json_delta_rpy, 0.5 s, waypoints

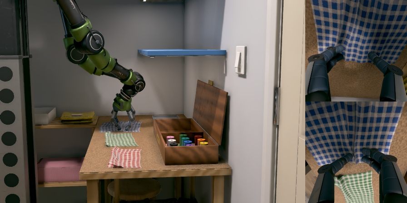R 366 113 16, 0 0 -100, 100 -2 0, 20, tips 0 -17 144, 12 21 145, -12 20 145. L 375 305 17, 1 0 -100, -100 2 -1, 59, tips 0 38 145, 12 -37 147, -12 -39 147. Base. Camera 364 -1769 410, 8 99 -14, 100 -8 -1

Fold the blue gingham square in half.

{"right": {"position": {"x": 0.0, "y": -0.8, "z": 16.8}, "rotation": {"roll": 0.0, "pitch": 0.1, "yaw": 0.0}, "grip": 0.36, "thumb": {"thumb_x": 0.0, "thumb_y": -17.9, "thumb_z": 1.9}, "index": {"index_x": 0.0, "index_y": 13.1, "index_z": 1.7}, "middle": {"middle_x": 0.0, "middle_y": 13.1, "middle_z": 1.7}}, "left": {"position": {"x": -1.1, "y": 0.0, "z": 16.0}, "rotation": {"roll": -0.1, "pitch": 0.5, "yaw": 0.0}, "grip": 0.46, "thumb": {"thumb_x": 0.0, "thumb_y": -0.3, "thumb_z": 0.0}, "index": {"index_x": 0.0, "index_y": 0.0, "index_z": -0.2}, "middle": {"middle_x": 0.0, "middle_y": 1.9, "middle_z": 0.2}}, "base": {"forward": -0.1, "left": 0.2, "turn_left": 0.0}}
